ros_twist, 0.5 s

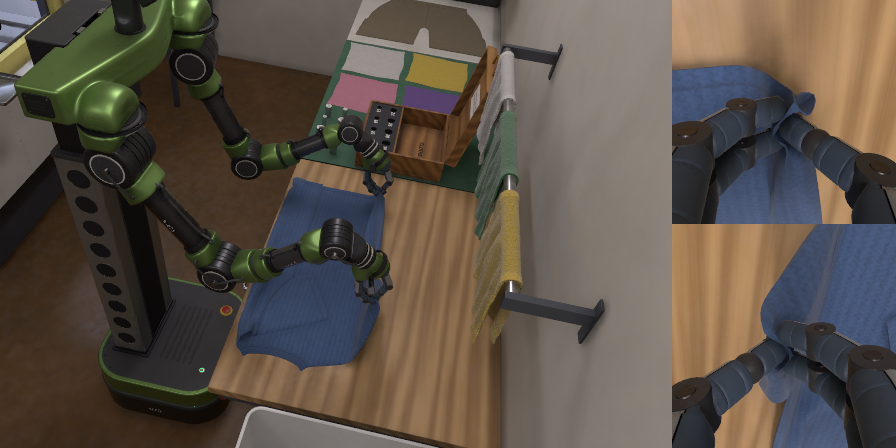R 690 -211 977, 18 4 -98, -95 -26 -19, 0, tips 0 -8 145, 12 4 147, -12 5 147. L 645 294 884, 23 -3 -97, 96 -13 23, 0, tips 0 6 145, 12 -7 146, -12 -7 146. Base. Camera 671 -1117 2128, -8 70 -71, 98 19 9

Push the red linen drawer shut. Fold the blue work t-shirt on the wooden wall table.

right_twist: {linear: {x: -0.119, y: 0.002, z: 0.019}, angular: {x: 0.02, y: -0.10, z: 0.00}}
right_gripper: {position: 0.000}
right_thumb: {thumb_x: 0.000, thumb_y: 0.000, thumb_z: 0.000}
right_index: {index_x: 0.000, index_y: 0.000, index_z: 0.000}
right_middle: {middle_x: 0.000, middle_y: 0.000, middle_z: 0.000}
left_twist: {linear: {x: -0.036, y: 0.000, z: 0.009}, angular: {x: -0.02, y: -0.13, z: 0.02}}
left_gripper: {position: 0.000}
left_thumb: {thumb_x: 0.000, thumb_y: 0.000, thumb_z: 0.000}
left_index: {index_x: 0.000, index_y: 0.000, index_z: 0.000}
left_middle: {middle_x: 0.000, middle_y: 0.000, middle_z: 0.000}
cmd_vel: {linear: {x: 0.000, y: 0.000}, angular: {z: 0.000}}
